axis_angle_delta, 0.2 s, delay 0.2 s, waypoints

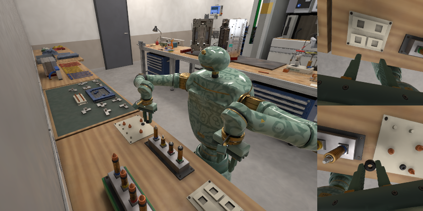R 446 -178 135, 1 0 -100, 43 -90 0, 25. L 424 339 209, 0 -1 -100, 1 -100 1, 40. Base. Camera 865 565 700, -49 -73 -48, -82 57 -2

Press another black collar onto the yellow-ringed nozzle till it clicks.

right position: 0.0 9.7 3.1; rotation: 0.24 0.02 -0.97 0.7; gripper: 0.0
left position: 0.0 0.0 0.0; rotation: 0.30 0.94 0.19 0.7
base: 0.0 0.0 0.0
